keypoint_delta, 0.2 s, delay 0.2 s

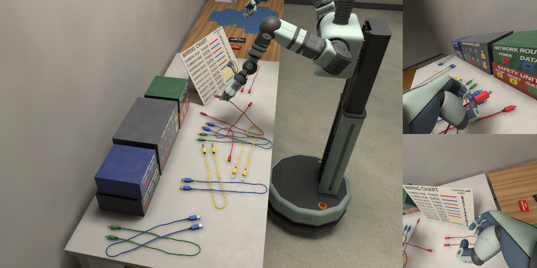R 260 719 1853, -8 53 -85, -56 68 48, 14, tips 14 20 91, 14 58 92, 5 37 62, -8 34 56. L 86 940 1371, -49 85 20, 38 0 93, 0, tips 14 -30 91, 16 -44 92, 5 -38 52, -8 -36 47. Base. Camera 1867, -1 65 76, 100 1 0

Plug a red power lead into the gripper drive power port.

R500500500497503502502497498t500500500i500500500m500500501r500500500 L523446454491501478498501467t501489494i502510493m500500501r500500500 B500500500
